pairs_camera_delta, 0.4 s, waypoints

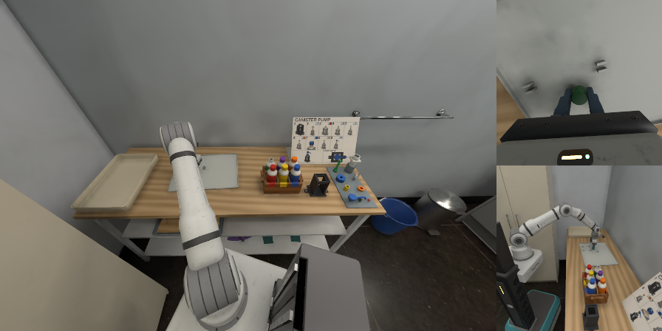R -332 34 1025, 0 73 68, 99 9 -10, 29. Base. Head -72 43. Camera 751, 0 -73 -68

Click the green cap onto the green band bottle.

position x=+141 y=-44 z=-62 grip=-29 | base forward=+0 left=+0 turn_left=+0.0
